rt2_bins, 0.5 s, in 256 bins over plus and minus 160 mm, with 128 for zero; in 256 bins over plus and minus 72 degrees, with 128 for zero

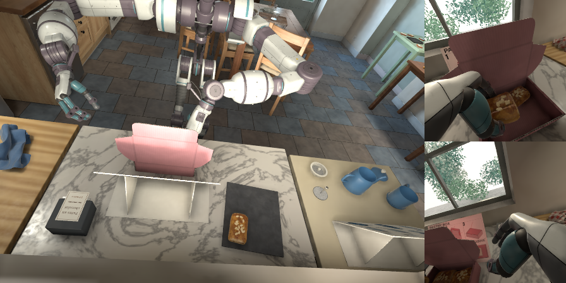R 675 -414 273, 18 72 -68, 97 -25 0, 40, tips 22 27 153, 30 88 155, 6 88 154. L 655 -34 165, -13 -34 -93, -99 5 12, 55, tips 21 -19 153, 29 -94 155, 6 -95 154. Base. Camera 1331 -30 917, -65 13 -75, 0 99 17

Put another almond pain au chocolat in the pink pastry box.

0 128 128 128 128 128 128 169 128 128 128 128 128 128 128 128 128 124 47 116 126 130 130 143 128 128 128 128 128 128 128 128 128 128 128 128
